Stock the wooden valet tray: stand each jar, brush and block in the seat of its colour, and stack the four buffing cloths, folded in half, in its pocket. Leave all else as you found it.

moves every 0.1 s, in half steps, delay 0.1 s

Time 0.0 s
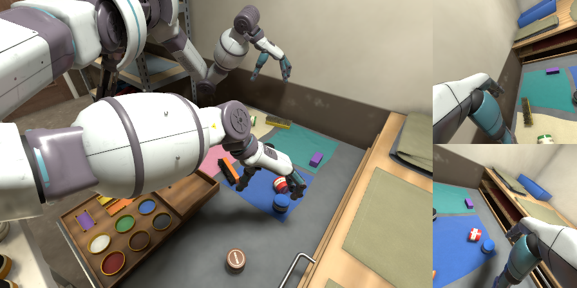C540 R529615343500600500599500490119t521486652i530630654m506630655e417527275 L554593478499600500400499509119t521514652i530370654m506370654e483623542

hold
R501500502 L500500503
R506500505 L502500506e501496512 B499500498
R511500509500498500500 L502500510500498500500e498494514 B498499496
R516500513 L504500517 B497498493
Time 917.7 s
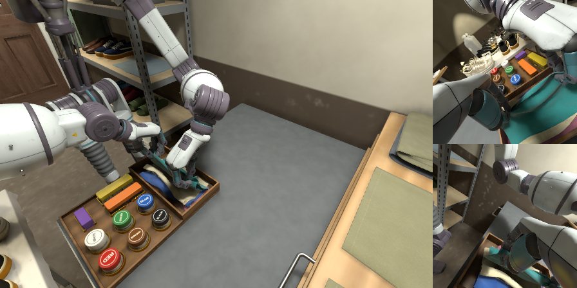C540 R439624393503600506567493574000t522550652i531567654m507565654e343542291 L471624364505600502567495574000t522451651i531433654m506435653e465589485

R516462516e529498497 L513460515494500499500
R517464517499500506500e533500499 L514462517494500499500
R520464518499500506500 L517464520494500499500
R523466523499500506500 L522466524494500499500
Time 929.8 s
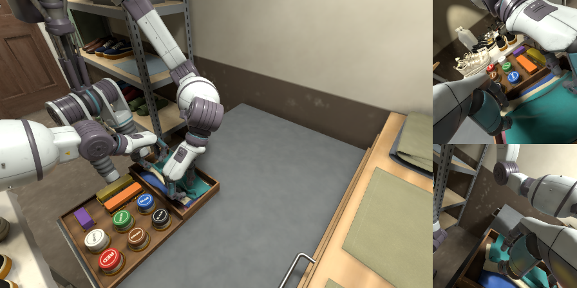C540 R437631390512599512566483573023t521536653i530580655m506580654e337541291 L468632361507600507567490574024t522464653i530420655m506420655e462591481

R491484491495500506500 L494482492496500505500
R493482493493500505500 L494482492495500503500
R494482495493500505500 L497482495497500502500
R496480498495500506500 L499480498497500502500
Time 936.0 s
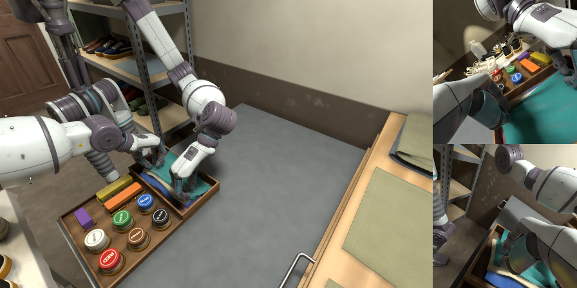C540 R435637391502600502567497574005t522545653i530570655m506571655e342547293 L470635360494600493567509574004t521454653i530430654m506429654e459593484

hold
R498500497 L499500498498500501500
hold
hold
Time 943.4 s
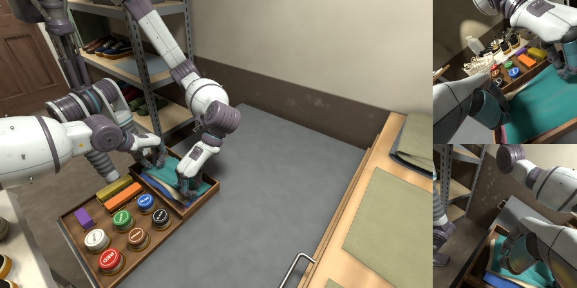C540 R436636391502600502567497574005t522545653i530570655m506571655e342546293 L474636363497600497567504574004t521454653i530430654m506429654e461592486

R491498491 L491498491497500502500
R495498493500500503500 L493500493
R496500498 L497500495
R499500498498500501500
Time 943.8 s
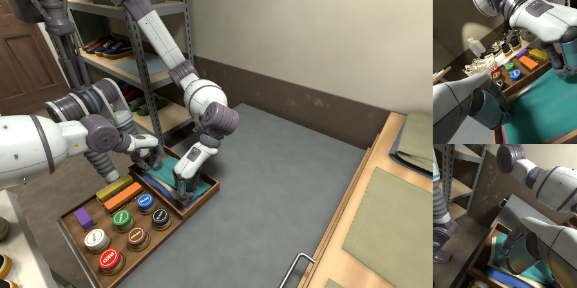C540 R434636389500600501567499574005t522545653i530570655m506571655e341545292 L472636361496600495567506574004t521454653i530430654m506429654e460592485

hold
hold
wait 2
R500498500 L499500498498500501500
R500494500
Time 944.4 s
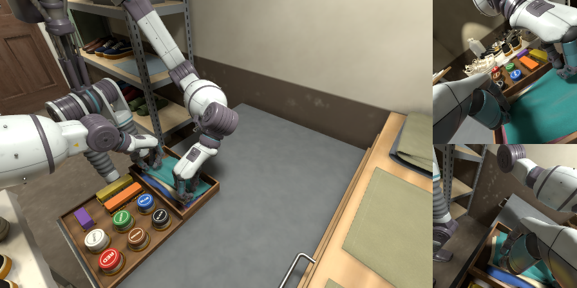C540 R434636389500600500567500574005t522545653i530570655m506571655e341545292 L472636361496600495567506574004t521454653i530430654m506429654e460592485

R500486500 L498500497
R501478502 L497500495498500501500
R505474504 L494500495498500504500
R509472506 L494500495498500504500
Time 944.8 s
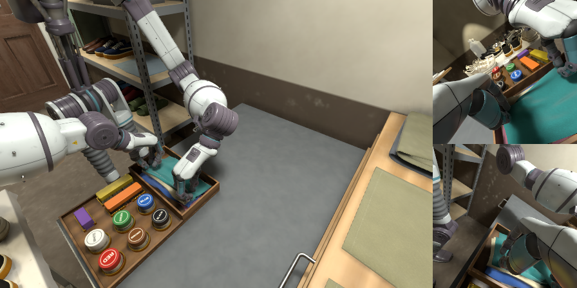C540 R434633389500600500567500574005t522545653i530570655m506571655e341544292 L471636360495600494567508574004t521454653i530430654m506429654e460593484

R514470510e518492495 L494500492497500502500
R518472512 L494500492497500502500
R521474512 L493500493497500502500
R520476515 L493500493497500502500
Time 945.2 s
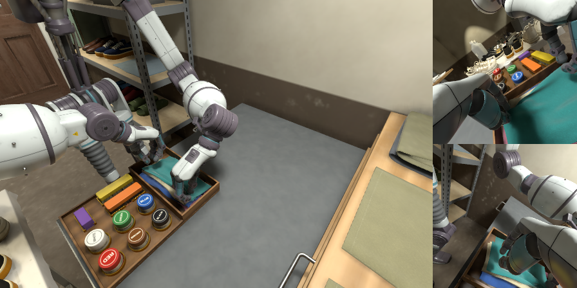C540 R436628391500600500567500574005t522545653i530570655m506571655e344543291 L470636359493599492567511574004t521454653i530430654m506429654e459593484

R518478515 L494500495497500502500
R514482512 L497500495497500502500
R509486506 L498502497e490506497
R507492503 L498500497
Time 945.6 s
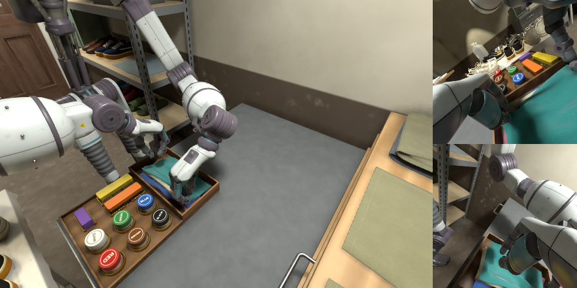C540 R440623393500600500567500574005t522545653i530570655m506571655e348544291 L469636357491599490567513573004t521454653i530430654m506429654e458593483

R504496502
hold
hold
hold
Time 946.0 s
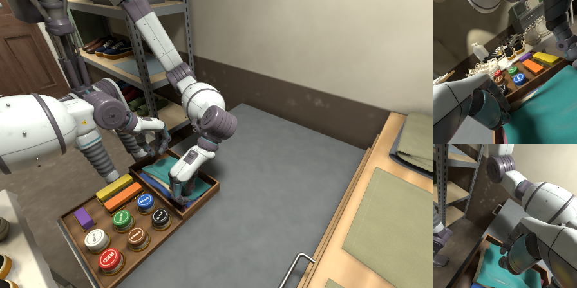C540 R441622394500600500567500574005t522545653i530570655m506571655e349544291 L469636357491599490567514573004t521454653i530430654m506429654e457594483

hold
L500498500
L500494500
L500486500
L500478500
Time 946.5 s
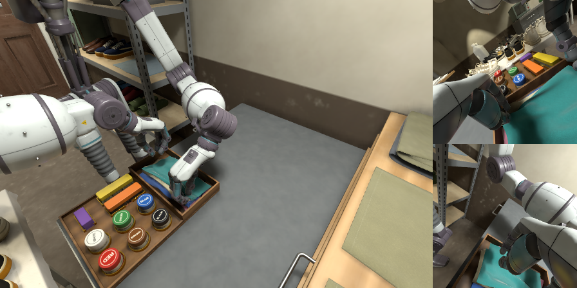C540 R441622394500600500567500574005t522545653i530570655m506571655e349544291 L469635357491599490567514573004t521454653i530430654m506429654e457594483

L501472502502500499500
L502470506503500498500
L505470511503500498500
L506472515503500498500
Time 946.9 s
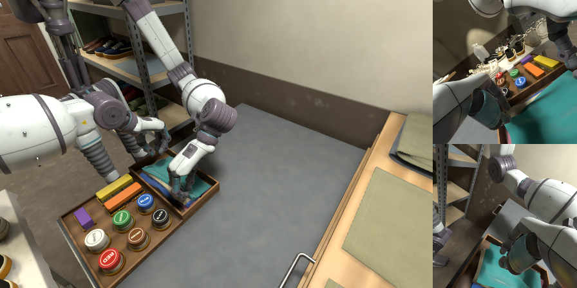C540 R441622394500600500567500574005t522545653i530570655m506571655e349544291 L469630358492599491567512574004t521454653i530430654m506429654e459593483

L511474519504500495500
L510476522504500495500
L510478522504500495500
L510478522504500495500
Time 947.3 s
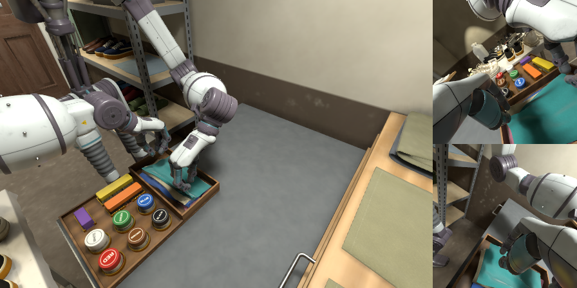C540 R441622394500600500567500574005t522545653i530570655m506571655e349544291 L471625362496600493567508574004t521454653i530430654m506429654e461592486

L510478522
L510476522502500496500
L510478522504500495500
L509478520504500495500
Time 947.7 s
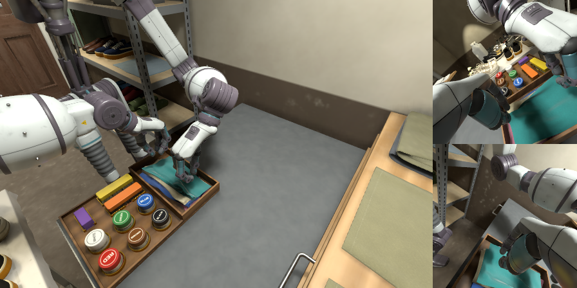C540 R441622394500600500567500574005t522545653i530570655m506571655e349544291 L473620367499600495567504574004t521454653i530430654m506429654e464591489

L508480519505500497500
L507484517503500498500
L506488513
L505494507502500499500
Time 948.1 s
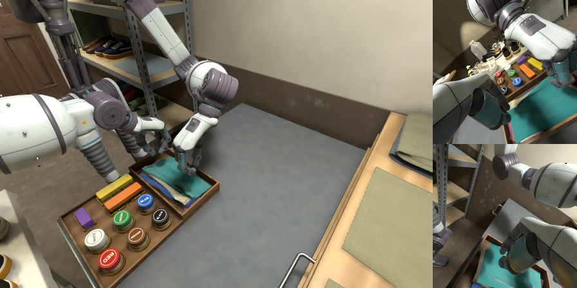C540 R441622394500600500567500574005t522545653i530570655m506571655e349544291 L475616370502600497567501574004t521454653i530430654m506429654e466589492

hold
L500498500
hold
hold
hold
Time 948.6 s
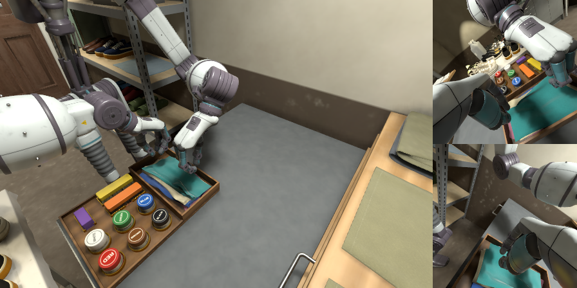C540 R441622394500600500567500574005t522545653i530570655m506571655e349544291 L475616371502600498567500574004t521454653i530430654m506429654e467589492

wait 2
R499498498t500497500i500504500m500504500 L504496502499500498500t500504500i500497500m500497500
R500496497t500493500i500507500m500507500 L507492507t500507500i500493500m500494500
R502490496501500502500t500490500i500510500m500510500 L513484515498500497500t500510500i500490500m500491500
R502484496t500489500i500511500m500511500 L518478522497500495500t500511500i500489500m500489500
R504476495504500502500t500489500i500511500m500511500 L525472529494500495500t500511500i500489500m500489500
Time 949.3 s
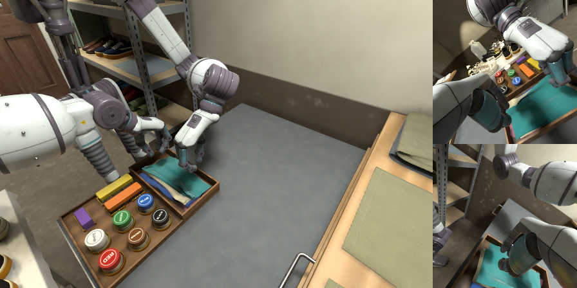C540 R441621393500600500567500574018t521539653i530577654m506577655e349543291 L477614372503600497567500574017t521460653i530424654m506424654e467588494

R505472494504500502500t500489500i500511500m500511500 L528468534494500495500t500511500i500489500m500489500e504492534
R506466491503500505500t500488500i500511500m500511500 L531466537494500495500t500511500i500489500m500489500
R506462488503500505500t500488500i500511500m500511500 L530466540494500492500t500512500i500489500m500489500
R505462487505500507500t500488500i500511500m500511500 L530470540494500492500t500512500i500489500m500489500
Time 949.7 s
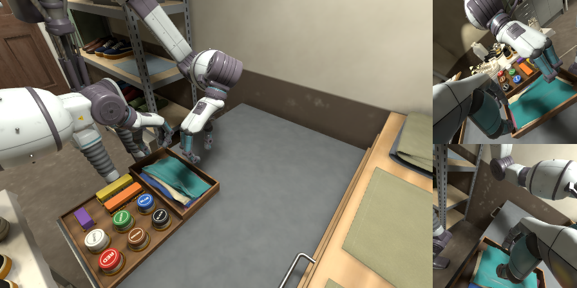C540 R442616392498600502567500574046t521525653i530591654m506591655e349540289 L482608378507599492567501574044t521474653i530409654m506410654e469586500

R507462485506500505500t500489500i500511500m500511500 L533470540494500492500t500512500i500489500m500489500
R505462487506500505500t500489500i500511500m500511500 L533472540494500495500t500511500i500489500m500489500
R505462487505500507500t500489500i500511500m500511500 L534476542494500495500t500511500i500489500m500489500
R505464487505500507500t500488500i500511500m500511500 L534478545494500492500t500511500i500489500m500489500
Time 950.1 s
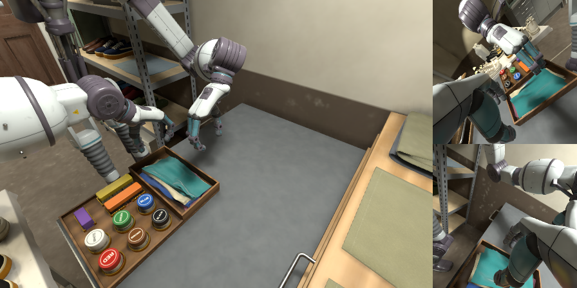C540 R443608390494600506567499574074t521511653i530605655m506605655e350535287 L489602386513598488567500574073t521488654i530395654m505396654e471583509

R509462484505500507500t500488500i500511500m500511500 L535480546494500492500t500512500i500489500m500489500
R507464483507500507500t500488500i500510500m500511500 L535482546494500492500t500512500i500490500m500489500e497488548
R505462482507500507500t500490500i500507501m500511500 L532484546494500495500t501511499i500491500m500489500
R505464482506500508500t500490499i500507500m500511500 L532482546494500495500t501510498i500493500m500489500
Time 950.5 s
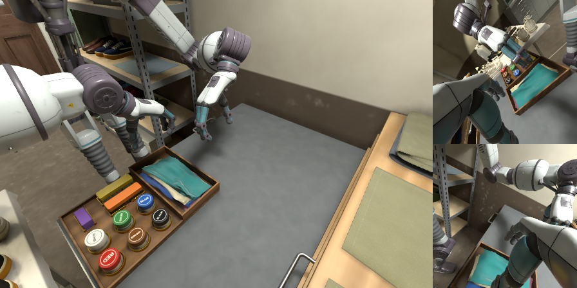C540 R444600387490599509567500574103t521496653i530620655m506620655e350530285 L496598395518597484567500574102t521503654i530381655m505381655e472580519

R505464482506500508500i500506499 L536482548494500492500i500495500m500492500
R506466484506500508500i500505498 L535482546494500492500i500496499
R505470487506500505500e501478492 L534484545494498492500t500502500i500497499
R505476489505500504500 L529486541495500493500
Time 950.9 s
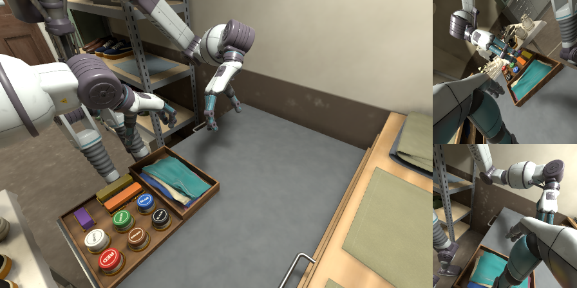C540 R444593383485598514567500574119t521487652i530628654m506630655e350526283 L503594404522595479567500574119t522513652i530373654m505370655e471577529

R503482490503500505500 L524488534497500495500
R503486493 L519490523497500495500
R502492496 L512496514
hold
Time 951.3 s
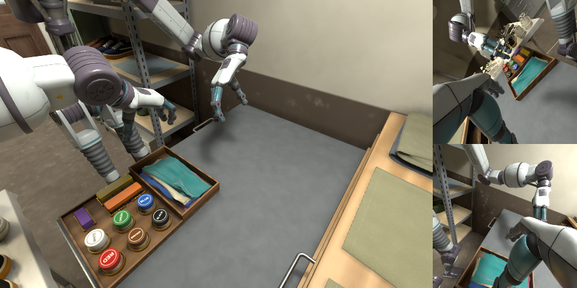C540 R445589382482597516567500574119t521486652i530624655m506630655e350523282 L508591411526594476567500574119t522514652i530371653m505370655e471574536

L502498503
hold
L500500500
hold
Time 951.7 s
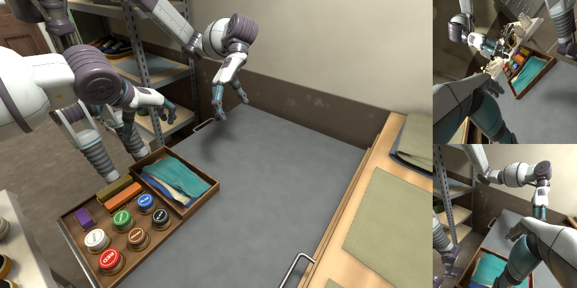C540 R445588381482597516567500574119t521486652i530624655m506630655e350523282 L508591412526593476567500574119t522514652i530371653m505370655e470573537

hold
hold
hold
hold
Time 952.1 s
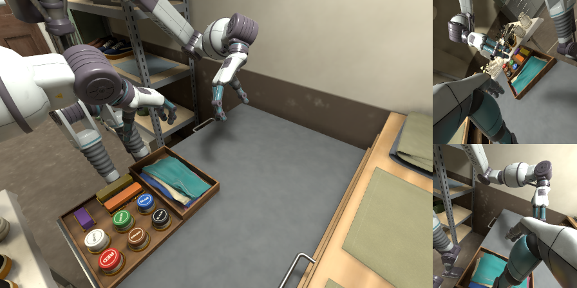C540 R445588382482597516567500574119t521486652i530624655m506630655e350523282 L509591412526593476567500574119t522514652i530371653m505370655e471573537

hold
hold
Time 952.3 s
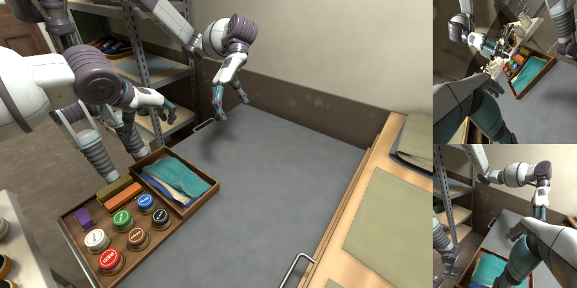C540 R445588382482597516567500574119t521486652i530624655m506630655e350523282 L509591412526593476567500574119t522514652i530371653m505370655e471573537

hold
hold
hold
hold
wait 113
done
